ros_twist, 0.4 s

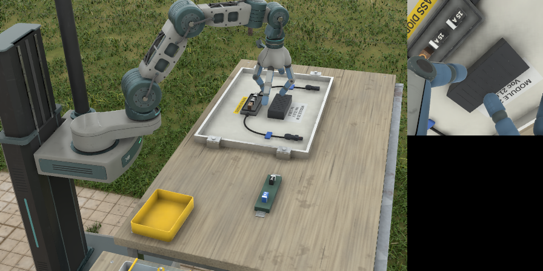R 594 303 75, 1 -1 -100, 100 -9 1, 37, tips 0 -27 157, 124 0 138, 0 29 157, -124 0 138. Base. Camera 809 -1336 898, -23 82 -52, 97 25 -4

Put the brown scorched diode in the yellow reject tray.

twist: {linear: {x: -0.099, y: 0.008, z: -0.002}, angular: {x: 0.00, y: 0.00, z: 0.00}}
gripper: {position: 0.013}
thumb: {thumb_x: 0.000, thumb_y: 0.009, thumb_z: 0.000}
index: {index_x: -0.001, index_y: 0.000, index_z: -0.002}
middle: {middle_x: 0.000, middle_y: -0.011, middle_z: 0.000}
ring: {ring_x: 0.001, ring_y: 0.000, ring_z: -0.002}
cmd_vel: {linear: {x: 0.000, y: 0.000}, angular: {z: 0.000}}
